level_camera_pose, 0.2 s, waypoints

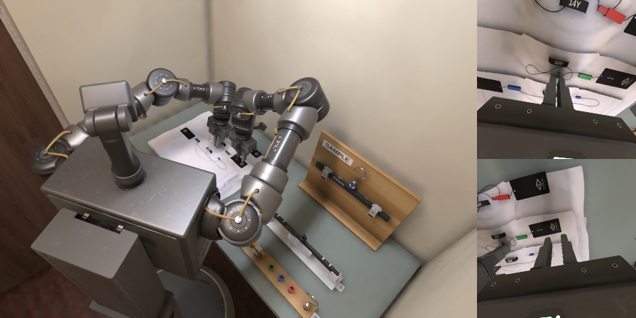R 42 928 788, 0 100 0, 65 0 -76, 19. L -62 968 887, -13 98 -12, 66 0 -75, 5. Base. Camera 1005, 2 77 64, 100 -3 0
R510732447500600500565500424019 L485742472487598488566500425005 B500500500

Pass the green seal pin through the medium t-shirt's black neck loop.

L485743472489599491565500424000
